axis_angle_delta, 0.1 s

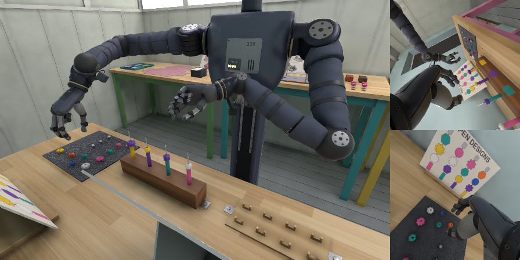R 531 -424 103, 0 -1 -100, 99 -12 0, 41, tips 15 19 125, 24 75 126, 7 74 125, -10 40 66, -21 39 59. L 408 -98 169, 96 -11 -26, 12 99 0, 28, tips 15 -25 124, 24 -69 126, 6 -68 125, -10 -40 66, -21 -39 60. Base. Camera 885 204 407, -79 -41 -46, -45 89 -3

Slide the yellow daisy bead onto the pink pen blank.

right position: 0.5 -4.8 -1.9; rotation: -0.40 -0.80 -0.45 0.3; gripper: 4.1; thumb: 0.0 -0.1 0.0; index: 0.0 0.0 0.0; middle: 0.0 0.0 0.0; ring: 0.0 0.0 0.0; little: 0.0 0.0 0.0
left position: 0.0 0.0 0.0; thumb: 0.0 0.0 0.0; index: 0.0 0.0 0.0; middle: 0.0 0.0 0.0; ring: 0.0 0.0 0.0; little: 0.0 0.0 0.0
base: 0.0 0.0 0.0
